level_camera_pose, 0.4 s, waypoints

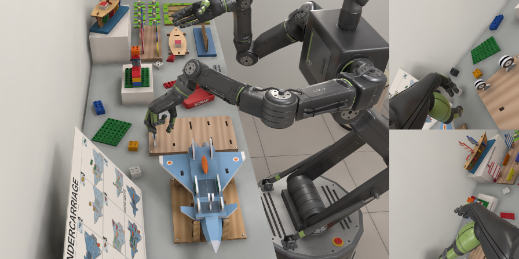R -17 737 1481, -60 -2 -80, -74 40 54, 96, tips 15 -12 123, 21 106 124, 4 106 125, -13 107 122, -28 104 102. L -92 952 1118, -2 96 -28, 99 5 9, 30, tips 15 -25 124, 24 -69 126, 6 -69 126, -10 -41 66, -21 -39 60. Base. Camera 1081, 1 65 76, 100 -2 0
R496684620440498420426540554096t500500500i500500500m500500500r500500500l500500500 L477738529498596472599505509030t500500500i500500500m500500500r500500500l500500500 B500500500

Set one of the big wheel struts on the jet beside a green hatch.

R496684621440497420426540554096 L471747542501596472600501509030i500499500r500500499
